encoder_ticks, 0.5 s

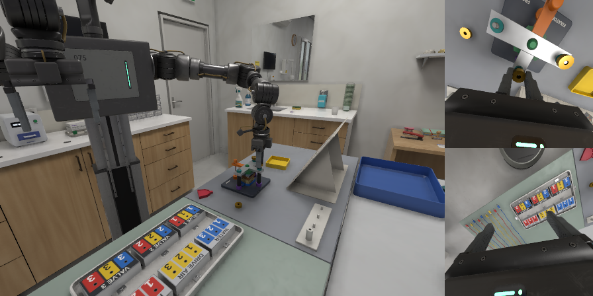R joints 139 12 -134 117 -43 31 -172, 459 -140 387, 0 0 -100, 0 100 0, 110. L joints 76 61 -94 95 -75 -8 152, 468 463 118, 0 0 -100, -48 88 0, 25. Torso joints 882. Camera 1003 -117 465, -76 55 -33, 60 80 -3
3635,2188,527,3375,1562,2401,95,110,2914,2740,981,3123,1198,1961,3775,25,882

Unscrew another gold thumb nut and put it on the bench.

3635,2188,527,3375,1561,2401,95,110,2929,2742,986,3131,1179,1966,3772,0,882
